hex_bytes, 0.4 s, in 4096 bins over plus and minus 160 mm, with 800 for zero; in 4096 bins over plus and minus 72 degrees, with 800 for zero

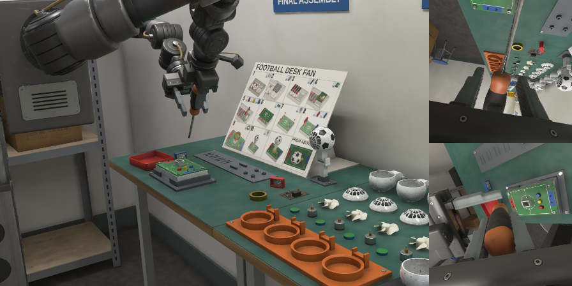R -61 244 1394, -21 81 56, 29 59 -75, 29. L -71 277 1420, 28 64 -71, 93 -1 36, 48. Base. Camera 469, -2 25 97, 100 6 0

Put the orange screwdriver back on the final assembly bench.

800800800800800800CEF801804800800800800D9F800800800
